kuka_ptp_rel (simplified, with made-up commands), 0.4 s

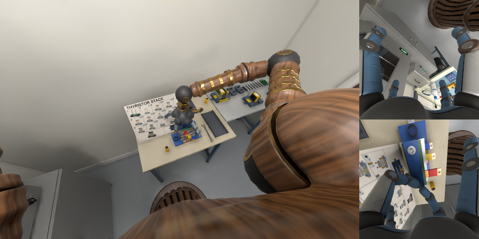R joints 55 90 -112 132 76 -73 -45, 484 -199 178, -1 2 -100, -56 83 2, 7, tips 0 -13 162, 131 0 170, 0 14 162, -133 0 167. L joints 7 110 60 143 -125 -90 -66, 128 526 514, 0 0 -100, 0 -100 0, 195, tips 0 110 179, 110 0 179, 0 -110 179, -110 0 179. Torso joints 482. Base. Head -22 55. Camera 103 -27 856, 53 -22 -82, -38 -93 0

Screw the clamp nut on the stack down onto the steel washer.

R: PTP_REL {A1 1.85, A2 -4.32, A3 2.65, A4 0.52, A5 -1.85, A6 -4.71, A7 41.81}
R: GRIP(0.0)
R: SET_thumb({thumb_x 0.0, thumb_y 2.1, thumb_z -1.3})
R: SET_index({index_x -0.2, index_y 0.0, index_z -0.6})
R: SET_middle({middle_x -0.5, middle_y -3.7, middle_z -3.0})
R: SET_ring({ring_x 8.3, ring_y 0.0, ring_z 5.2})
L: PTP_REL {A1 -0.05, A2 0.10, A3 -0.32, A4 -0.22, A5 -0.32, A6 -0.19, A7 0.12}
SET_torso({t1 -2.6})
